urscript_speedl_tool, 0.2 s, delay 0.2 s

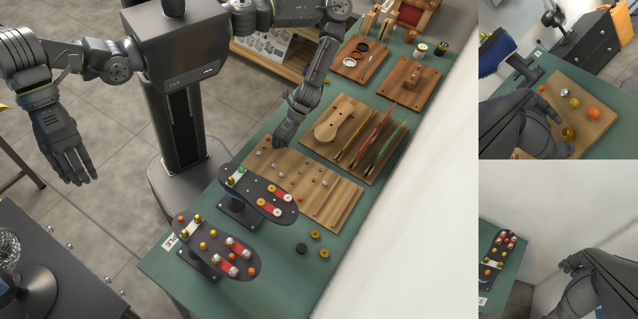R -284 538 362, 0 100 0, 52 0 -85, 81, tips 13 -10 103, 18 89 104, 3 90 105, -11 90 102, -24 88 86. L 157 982 725, 0 100 0, 67 0 74, 17, tips 13 -18 105, 13 -60 106, 5 -37 62, -8 -34 56, -18 -33 50. Base. Camera 1015, 1 83 55, 100 -2 0

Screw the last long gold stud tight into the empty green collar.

speedl(in_tool([0.000, 0.000, 0.000, 0.00, 0.00, 0.00]), a=5) # right
rq_move(0) # right
set_thumb([0.000, 0.000, 0.000]) # right
set_index([0.000, 0.000, 0.000]) # right
set_middle([0.000, 0.000, 0.000]) # right
set_ring([0.000, 0.000, 0.000]) # right
set_little([0.000, 0.000, 0.000]) # right
speedl(in_tool([0.000, -0.003, 0.003, 0.00, 0.00, 0.00]), a=5) # left
rq_move(201) # left
set_thumb([0.000, 0.000, 0.000]) # left
set_index([0.000, 0.000, 0.000]) # left
set_middle([0.000, 0.000, 0.000]) # left
set_ring([0.000, 0.000, 0.000]) # left
set_little([0.000, 0.000, 0.000]) # left
set_base([0.000, 0.000, 0.00])
